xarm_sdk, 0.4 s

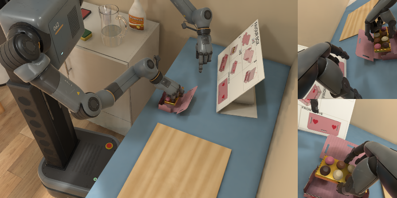R 523 149 61, 15 23 -96, 95 -29 8, 31, tips 17 13 123, 26 77 125, 6 45 63, -14 43 56. L 613 313 144, 3 -7 -100, -38 92 -8, 61, tips 17 7 123, 28 -99 125, 6 -44 75, -13 -40 66. Base. Camera 658 -809 1136, -17 63 -76, 96 26 0
right.set_servo_cartesian([522.7, 149.4, 61.4, 175.1, -15.3, 74.5])
right.set_gripper_position(279)
right.move_thumb(17.2, 13.1, 123.5)
right.move_index(26.3, 77.3, 124.6)
right.move_middle(5.6, 44.9, 63.4)
right.move_ring(-13.6, 43.0, 56.2)
left.set_servo_cartesian([612.5, 313.1, 143.7, -175.5, 0.3, -157.6])
left.set_gripper_position(543)
left.move_thumb(16.6, 6.6, 123.4)
left.move_index(28.3, -98.6, 125.2)
left.move_middle(5.6, -43.9, 74.7)
left.move_ring(-13.1, -40.3, 66.4)
base.move(0.0, 0.0, 0.0)

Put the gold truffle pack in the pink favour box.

right.set_servo_cartesian([525.0, 148.0, 26.9, 174.7, -15.3, 74.4])
right.set_gripper_position(144)
right.move_thumb(19.9, 29.3, 121.4)
right.move_index(25.4, 60.8, 121.6)
right.move_ring(-13.5, 43.1, 56.1)
left.set_servo_cartesian([612.3, 313.0, 143.9, -175.5, 0.3, -157.6])
left.set_gripper_position(539)
left.move_thumb(16.7, 6.7, 123.4)
left.move_index(28.2, -98.7, 124.3)
left.move_middle(5.6, -43.9, 74.6)
left.move_ring(-13.2, -40.3, 66.8)
